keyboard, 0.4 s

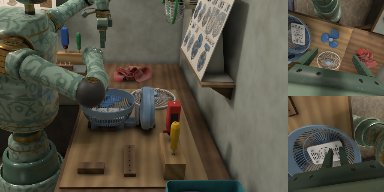R -183 576 1113, -1 100 0, -100 -1 -4, 20. L -183 391 1421, 0 100 0, -6 0 100, 110. Base. Camera 700, 2 43 90, 100 -4 0

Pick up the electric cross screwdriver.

R> d4 r95 s2
